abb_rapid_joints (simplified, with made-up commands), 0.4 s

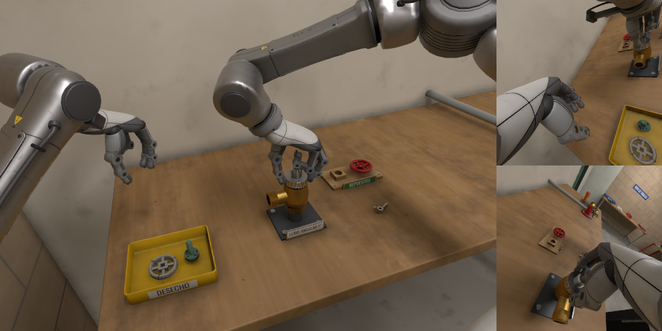R joints 124 18 -110 71 -57 104 -22, 537 41 129, 1 0 -100, -12 -99 0, 42, tips 14 21 134, 26 79 135, 8 80 135, -11 46 60. L joints 49 74 -12 114 93 -87 9, 595 352 192, 0 0 -100, -78 63 0, 39, tips 14 -23 134, 25 -78 135, 7 -79 135, -11 -44 71. Torso joints 547. Base. Camera 57 262 510, 81 -20 -55, -29 -96 -7
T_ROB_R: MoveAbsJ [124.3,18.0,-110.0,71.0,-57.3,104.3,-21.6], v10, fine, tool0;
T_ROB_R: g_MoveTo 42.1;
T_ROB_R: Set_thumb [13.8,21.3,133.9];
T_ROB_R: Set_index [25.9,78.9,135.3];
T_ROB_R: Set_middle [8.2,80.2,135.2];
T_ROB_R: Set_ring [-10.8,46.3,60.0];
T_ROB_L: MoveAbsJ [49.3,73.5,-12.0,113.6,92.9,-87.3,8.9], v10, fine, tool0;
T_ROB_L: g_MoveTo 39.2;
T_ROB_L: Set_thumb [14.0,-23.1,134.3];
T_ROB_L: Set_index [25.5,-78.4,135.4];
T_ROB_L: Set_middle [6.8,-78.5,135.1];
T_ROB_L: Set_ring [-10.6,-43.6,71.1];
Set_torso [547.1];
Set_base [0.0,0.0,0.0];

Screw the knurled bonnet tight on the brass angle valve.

T_ROB_R: MoveAbsJ [117.8,19.5,-115.5,61.1,-29.2,105.5,21.9], v100, fine, tool0;
T_ROB_R: g_MoveTo 27.1;
T_ROB_R: Set_thumb [10.2,40.0,129.9];
T_ROB_R: Set_index [23.9,67.5,133.1];
T_ROB_R: Set_middle [7.3,66.9,131.7];
T_ROB_R: Set_ring [-10.8,46.3,59.9];
T_ROB_L: MoveAbsJ [49.1,73.6,-11.9,113.6,93.0,-87.2,8.9], v10, fine, tool0;
T_ROB_L: Set_thumb [14.1,-22.9,134.3];
T_ROB_L: Set_index [25.5,-78.7,135.4];
T_ROB_L: Set_middle [6.7,-78.6,135.1];
T_ROB_L: Set_ring [-10.6,-43.5,71.2];
Set_base [0.0,0.1,0.0];
